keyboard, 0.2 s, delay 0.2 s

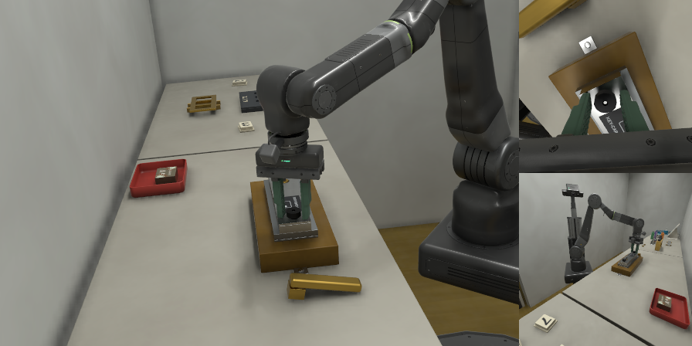R 22 453 895, 0 100 0, -95 0 30, 35. Base. Camera 1394, -3 39 92, 100 9 0

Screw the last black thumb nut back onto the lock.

> f1 q24
